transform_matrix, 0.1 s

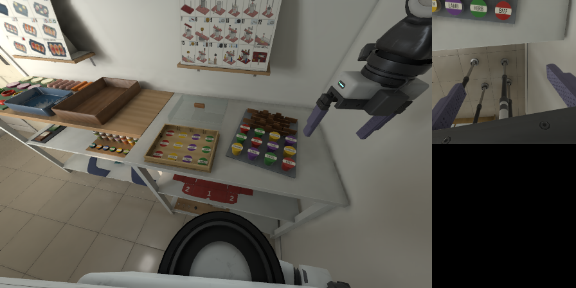R 493 -250 309, 0 0 -100, 0 -100 0, 110. Base. Camera 244 5 533, 66 4 -75, 6 -100 0
matrix: 1.000 -0.002 0.004 0.493 -0.002 -1.000 0.001 -0.250 0.004 -0.001 -1.000 0.309; gripper: 0.110
base: 0.000 0.000 0.000

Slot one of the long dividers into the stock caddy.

matrix: 1.000 -0.002 0.000 0.497 -0.002 -1.000 0.000 -0.249 0.000 0.000 -1.000 0.307
base: 0.036 0.004 0.000
